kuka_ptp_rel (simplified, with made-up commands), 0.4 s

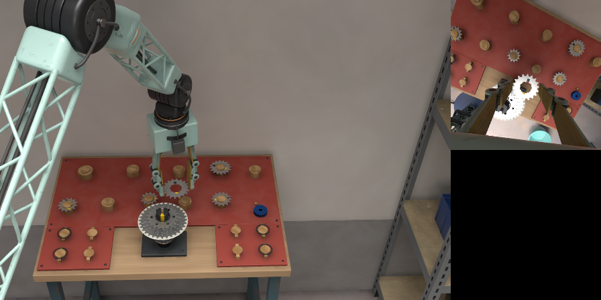R joints 28 40 103 0 35 -46, 717 -373 156, 2 -1 -100, 30 -95 2, 75. Torso joints 156. Base. Camera -513 -428 1343, 76 -5 -65, -4 -100 3

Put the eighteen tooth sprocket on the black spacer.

PTP_REL {A1 0.82, A2 -5.94, A3 8.86, A4 0.51, A5 -2.76, A6 4.88}
GRIP(65.1)
